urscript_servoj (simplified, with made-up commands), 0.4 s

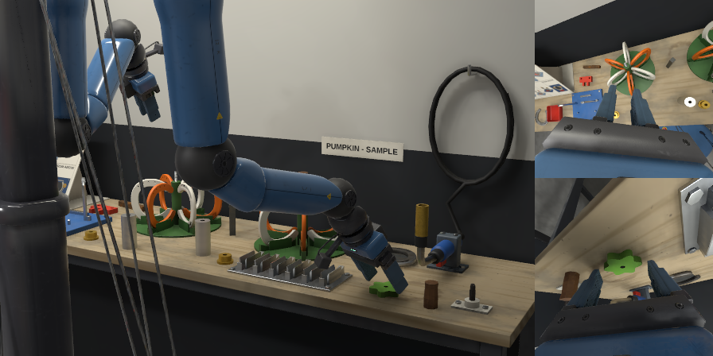R joints -2 -3 79 -7 -42 12, 526 -216 30, 56 -6 -82, 10 99 0, 80. L joints 35 -11 142 0 -96 143, 372 417 320, 46 32 -83, 4 -94 -34, 28. Torso joints 845. Base. Camera -567 -1189 544, 62 76 -21, 77 -63 -1
right: servoj([-0.0399, -0.0452, 1.3765, -0.1221, -0.7357, 0.2066])
right: rq_move(38)
left: servoj([0.6027, -0.2004, 2.4807, -0.0004, -1.6839, 2.4962])
left: rq_move(179)
set_torso([0.845])
set_base([0.000, 0.000, 0.0000])

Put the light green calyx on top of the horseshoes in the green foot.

right: servoj([-0.0385, -0.0203, 1.3176, -0.1303, -0.6992, 0.2194])
set_base([0.000, 0.000, -0.0001])
